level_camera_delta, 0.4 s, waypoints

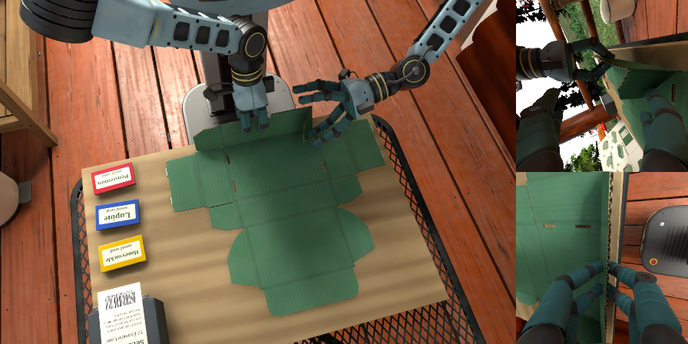R -9 771 443, 7 95 -30, -25 31 92, 0, tips 19 -3 130, 19 9 131, -19 8 130, -19 -4 130. L 110 715 436, -91 23 -33, 32 91 -25, 112, tips 19 67 131, 19 -66 131, -19 -66 131, -19 65 131. Base. Camera 1560, 0 92 40, 100 0 0

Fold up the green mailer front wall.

R500500500500500500500t500525483i500462470m500463470r500535471 L470509514500500500500t500499500i500500500m500501500r500500500 B500500500
